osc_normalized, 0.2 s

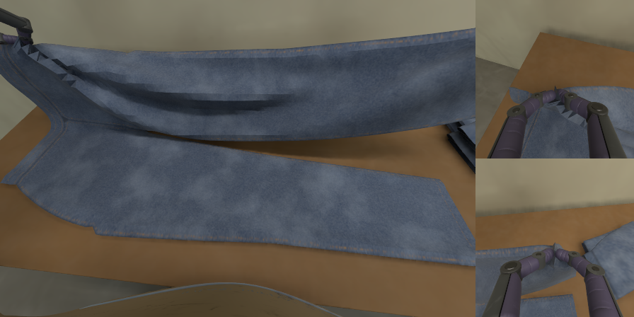R 473 -383 1097, 73 -13 -68, -18 -98 0, 0, tips 0 -9 143, 0 8 143. L 478 479 1037, 63 22 -74, 34 -94 1, 0, tips 0 10 145, 0 -5 144. Base. Head 6 54. Camera 111 8 1211, 58 6 -81, 10 -100 0

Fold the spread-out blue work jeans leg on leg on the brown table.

[-0.035, -0.001, 0.010, 0.000, 0.000, 0.000, 1.00, 0.000, 0.000, 0.000, 0.000, 0.000, 0.000, -0.024, -0.002, 0.000, 0.000, 0.000, 0.000, 1.00, 0.000, 0.000, 0.000, 0.000, 0.000, 0.000, 0.000, 0.000, 0.000, 0.000, 0.000]
